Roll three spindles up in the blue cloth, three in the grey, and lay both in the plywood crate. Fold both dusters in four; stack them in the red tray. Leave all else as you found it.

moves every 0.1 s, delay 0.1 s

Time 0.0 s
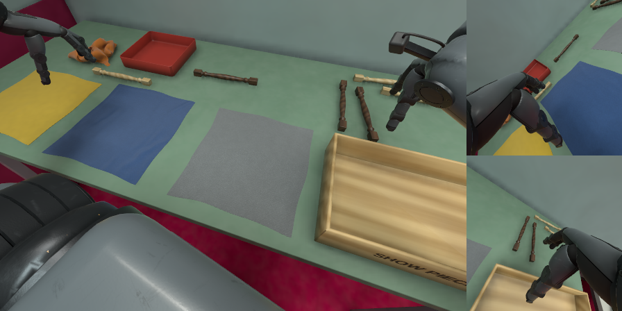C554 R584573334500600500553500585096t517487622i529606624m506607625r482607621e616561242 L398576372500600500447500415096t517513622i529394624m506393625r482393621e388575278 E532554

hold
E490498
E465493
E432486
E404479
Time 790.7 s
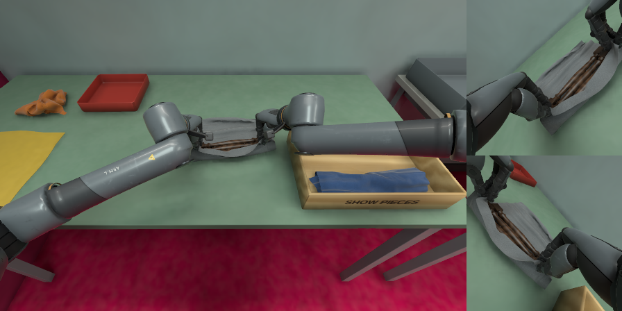C549 R524620374495599509457490590000t516536625i524550625m506549625r487547621e603546293 L472619366501600510490510401000t516463625i524449625m506450625r487452621e399588280 E500549

R500502504501503500500 L499502505501497500500
R499502504501503500500m500495498 L499502505502497500500
R499502504501503500500 L499503505502497500500
R499502503501503501500 L499503504501497500500
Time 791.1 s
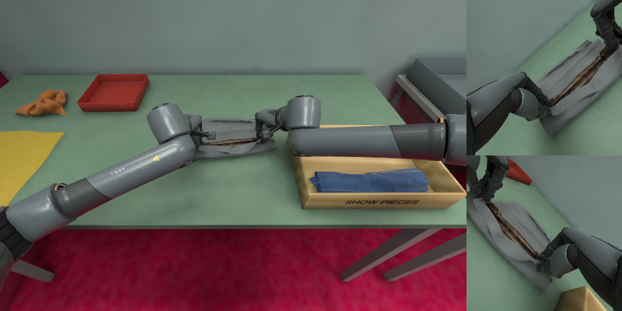C549 R523621375495599511462488591000t516536625i524550625m506549625r487547621e603548293 L472620369501599512495512401000t516463625i524449625m506450625r487452621e400589280 E500549

R500502503501503501500 L499503504501497500500
R500502504501502500500 L500503504501497500500
R499501503501502500500 L500502504
R499501502 L499501503501499500500
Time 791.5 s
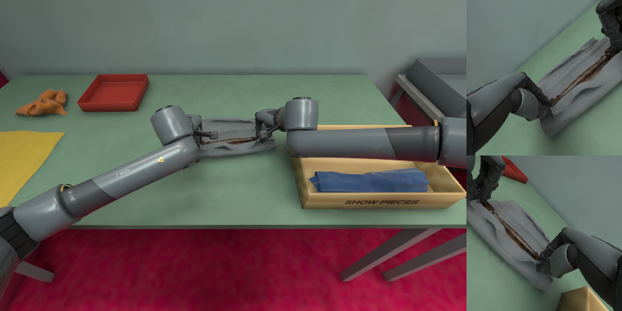C549 R523621377495599513465486593000t516536625i524550625m506549626r487547621e602550294 L472621370500599513499513401000t516463625i524449625m506450625r487452621e402590281 E500549

hold
hold
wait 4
R500500501 L500500501
R500499502500501500500 L499500503500499500500
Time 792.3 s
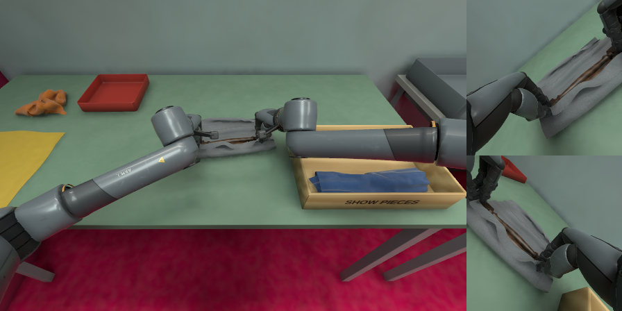C549 R523622378495599513466486593000t516536625i524550625m506549626r487547621e602551294 L471622371500599514500514401000t516463625i524449625m506450625r487452621e402591281 E500549

R500499504 L499500503
R500499505500501500500 L499500504500499500500
R500499504500501500500 L498500504500499500500
R499499504500501500500 L498500504500498500500
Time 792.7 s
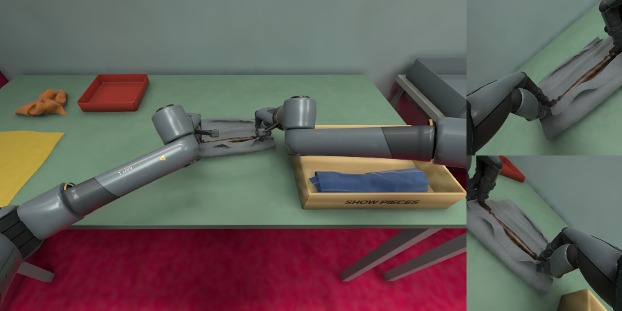C549 R523621379495599513467486593000t516536625i524550625m506549626r487547621e601551295 L471622373500599514501514401000t516463625i524449625m506450625r487452621e403590282 E500549

R499499504500501499500 L499500504
R500499503500501499500 L499500503500499500500
R500499503500501500500 L499500502
R500499502 L499500502
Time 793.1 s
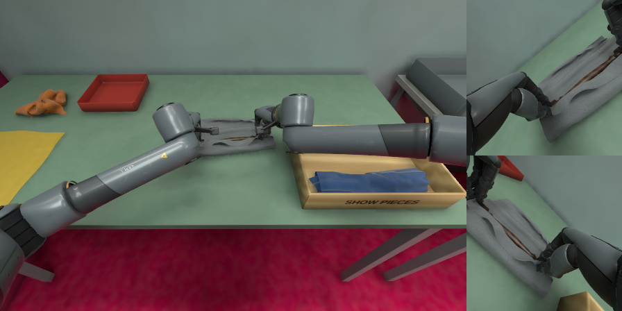C549 R523621381496599513468486594000t516536625i524550625m506549626r487547621e600551296 L470622374500599514503514401000t516463625i524449625m506450625r487452621e404590282 E500549

hold
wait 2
R500500501t501513496i500495498m500497498r500502500 L500499501t502486496i499507498m500503498r500498500
R499500502501501500500t501504498i500505501m500506499r499508500 L500499502t501496497i500497500m500494499r499492500
R499499503t500492499i501515501m500515500r498518501 L500500503501499500500t501509498i501486500m500484500r498482500
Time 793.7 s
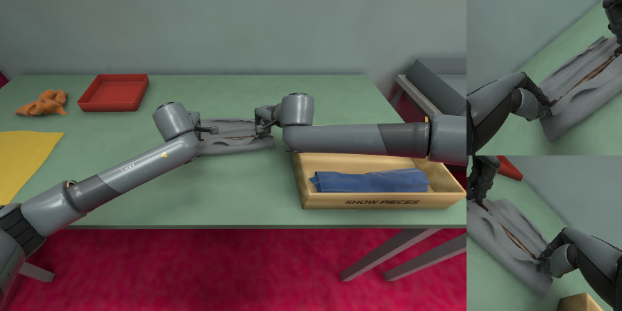C549 R523621381496599513469486594000t516536625i524550625m506549625r487547621e599551296 L470621375500599514503514401000t516463625i524449625m506450625r487452621e404590283 E500549

R499499503501500500500t500488499i502518500m500518500r498519500 L499500503t501514499i502483500m500482500r498480500
R499499502t500487500i502517500m500513500 L499499503501500500500t501514500i502483499m500486500
R499500502501500501500t500493500i501510499m500508500r499507499 L500499503i501490499
R499500502 L500499502501500501500
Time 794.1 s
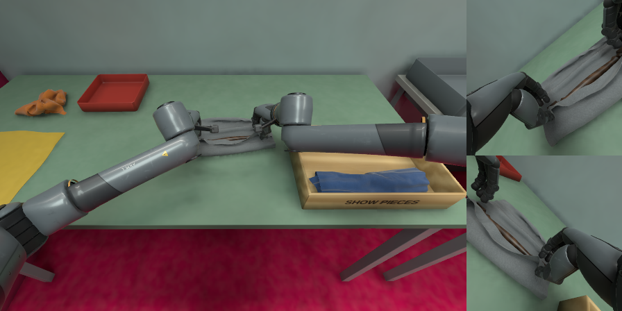C549 R523621382496599514469485594024t516526624i525566625m506567625r486567621e599551296 L470621376500599515504515401024t517474624i525434625m506432625r486432621e404590283 E500549

R499500502501500500500m500502500 L500499502502500501500i500499500
R499499503 L500499503
R499499502501501500500 L499500503
hold
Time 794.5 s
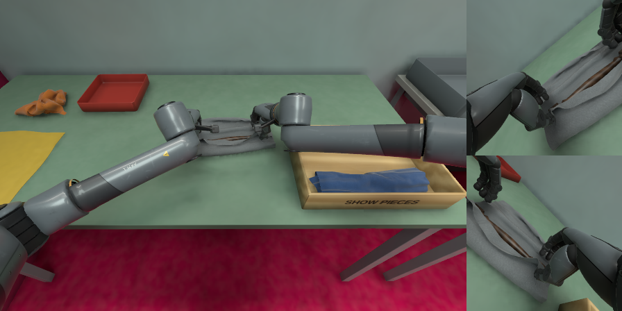C549 R522621384495599516469483594030t516523624i526570625m506570625r485570621e598552297 L470621377499599517504517402031t517477623i526430625m506430625r485430621e405590283 E500549

R500501500 L500500500
hold
hold
hold
L500500500501500500500
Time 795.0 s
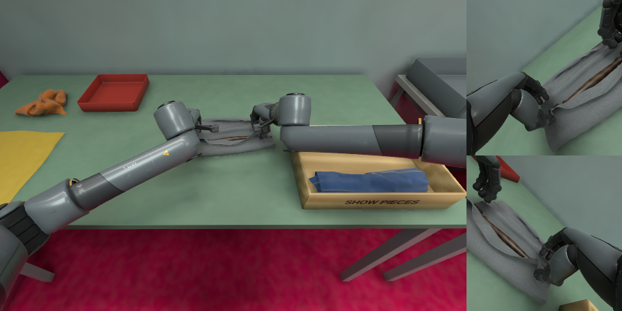C549 R522621384495598517470483594030t516523624i526570625m506570625r485570621e598553297 L470621378499599517504517402031t517477623i526430625m506430625r485430621e405590283 E500549

R500499501501500500500 L500500501
R501499503 L499500503501499500500
R501500504501500501500 L498499504502499500500
R501500505502501501500 L498499504502499500500e498497500
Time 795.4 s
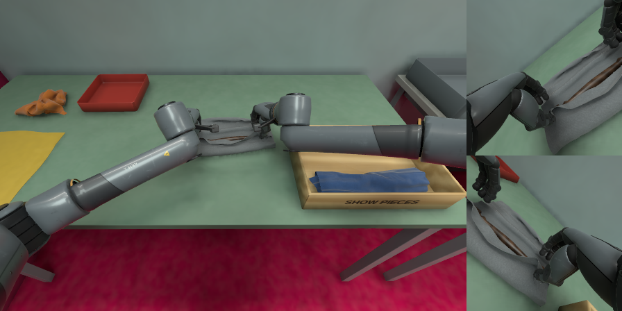C549 R522620385495598518470482594030t516523624i526570625m506570625r485570621e598553297 L470621379499598518505518402031t517477623i526430625m506430625r485430621e405590283 E500549

R500500505502501501500 L497500504502499500500
R500499505502500501500 L497500505502499500500
R500499505502500501500 L497500505502499500500
R501499505502501501500 L498499505503499500500
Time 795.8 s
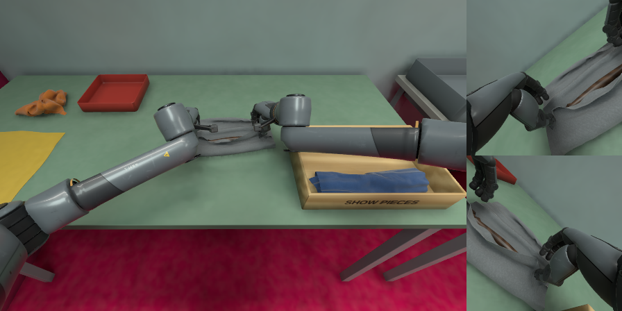C549 R522621387494598520471479593030t516523624i526570625m506570625r485570621e598555297 L468621381498598521506521402031t517477623i526430625m506430625r485430621e405590283 E500549

R501500505502501500500 L498500505503499500500
R500500505503501500500 L498501504502499500500
R500500505503501501500 L498500504502499500500
R501500505502501501500 L498500504502499500500
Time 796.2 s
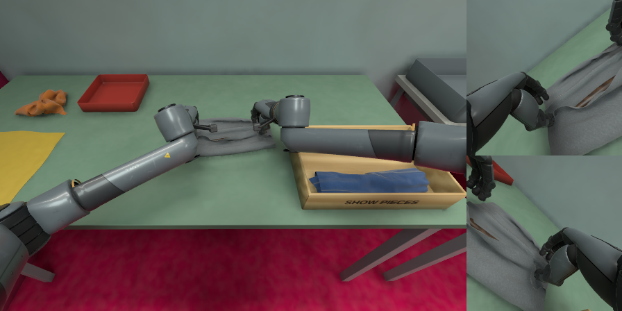C549 R522620390493597524473475593030t516523624i526570625m506570625r485570621e598556297 L467621383498597525507525403031t517477623i526430625m506430625r485430621e405591283 E500549

R501500506502501501500 L498500504502499500500
R501500506502501500500 L498500504502499500500
R500500505502501500500e498501501 L497500503502499500500
R500500505502501501500e498502501 L497500503502499500500
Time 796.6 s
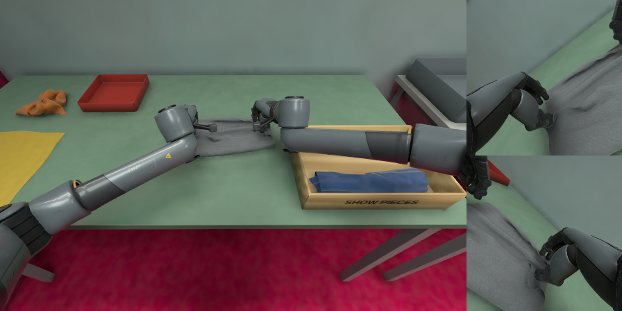C549 R523620392493596527474472593030t516523624i526570625m506570625r485570621e597558297 L467621385498596528509528404031t517477623i526430625m506430625r485430621e405591283 E500549

R500500505502501501500e498503501 L497500504502499500500
R501501505502501501500 L498501504502499500500
R501501505 L498501504502499500500
R500501505502500500500 L498501504502499500500
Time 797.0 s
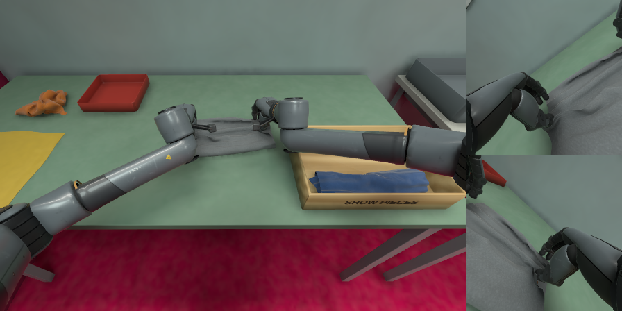C549 R523621395492595530476469592030t516523624i526570625m506570625r485570621e596560297 L465622387497595530510531405031t517477623i526430625m506430625r485430621e406591283 E500549

R500501505 L498501505
R501502505501500500500 L498501505501500501500
R500502505501500501500 L498501505502500501500
R500502505 L498501504502500500500
